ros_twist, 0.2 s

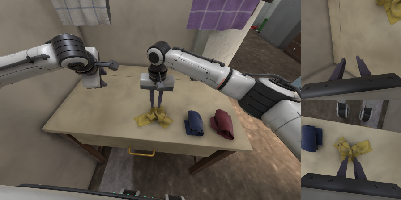R 497 17 856, 0 0 -100, -1 100 0, 22. L 541 263 960, 60 18 -78, -76 -18 -63, 44. Base. Head 6 49. Camera 148 8 1286, 66 7 -75, 10 -100 0

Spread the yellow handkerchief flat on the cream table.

right_twist: {linear: {x: 0.006, y: -0.013, z: 0.018}, angular: {x: 0.00, y: 0.01, z: -0.14}}
right_gripper: {position: 0.026}
left_twist: {linear: {x: -0.013, y: -0.024, z: -0.027}, angular: {x: -0.21, y: 0.14, z: 0.48}}
left_gripper: {position: 0.044}
cmd_vel: {linear: {x: 0.000, y: 0.000}, angular: {z: 0.00}}
head: {pan: 0.00, tilt: 0.00}
